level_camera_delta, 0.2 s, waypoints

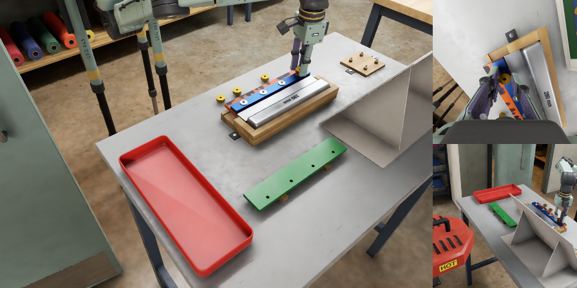R 233 531 803, 0 100 0, 20 0 -98, 24. Base. Camera 603, -1 73 69, 100 1 0

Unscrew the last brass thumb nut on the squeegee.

R500500501501452501491 B500500500
